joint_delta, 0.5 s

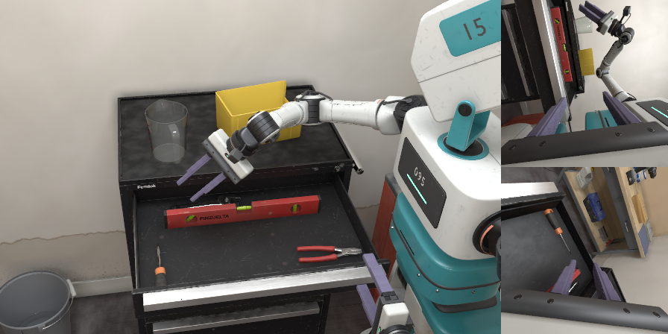R joints 62 48 -53 110 -141 87 -5, 608 -273 193, 68 -11 -72, 55 -56 61, 42. L joints 73 68 -127 128 -158 -35 -71, 239 32 142, 0 -100 -1, 0 -1 100, 90. Torso joints 401. Camera 692 871 1123, -16 -78 -60, -98 18 3

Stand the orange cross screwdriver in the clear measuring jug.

R597281414209600511244500 L500500500500500499500500
